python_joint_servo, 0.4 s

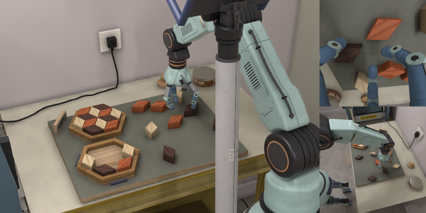R joints -12 37 85 -2 53 -44, 543 120 88, -2 0 -100, 54 84 -1, 54, tips 0 -56 147, 21 12 147, -21 12 146. Torso joints 289. Base. Camera -928 630 1111, 80 -24 -55, -30 -96 -1
arm.servo_j([-0.214, 0.639, 1.476, -0.033, 0.924, -0.762])
arm.gripper.move(0.054)
arm.move_thumb(0.000, -0.056, 0.147)
arm.move_index(0.021, 0.012, 0.147)
arm.move_middle(-0.021, 0.012, 0.146)
torso.move(0.289)
base.move(0.000, 0.000, 0.000)

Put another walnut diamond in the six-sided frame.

arm.servo_j([-0.141, 0.676, 1.435, -0.022, 0.923, -0.827])
arm.move_thumb(0.000, -0.055, 0.147)
arm.move_index(0.022, 0.013, 0.147)
